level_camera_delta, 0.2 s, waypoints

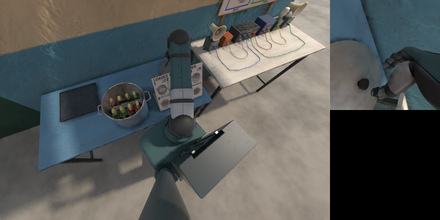R 57 752 845, 40 88 25, -56 1 83, 60, tips 15 9 124, 21 84 126, 4 85 125. Base. Head -36 66. Camera 890, 0 91 41, 100 0 0

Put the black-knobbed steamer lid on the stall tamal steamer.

R509516511503499498501t500500500i500500500m500500500 B500500500 E500500
